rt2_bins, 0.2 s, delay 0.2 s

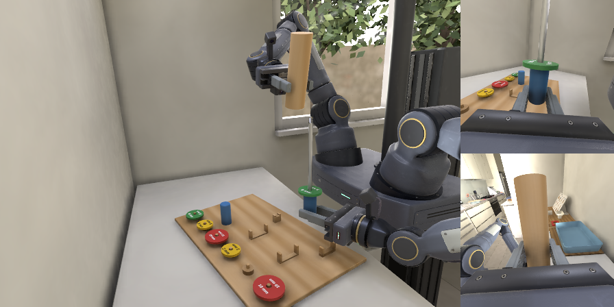R 362 116 410, -3 97 -24, 100 3 -3, 44. L 340 132 100, 48 -88 0, -88 -48 0, 31. Base. Camera 669 693 438, -23 -94 -27, -97 25 -7

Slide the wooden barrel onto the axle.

0 122 134 123 144 127 134 176 128 128 128 128 128 128 255 128 128 128
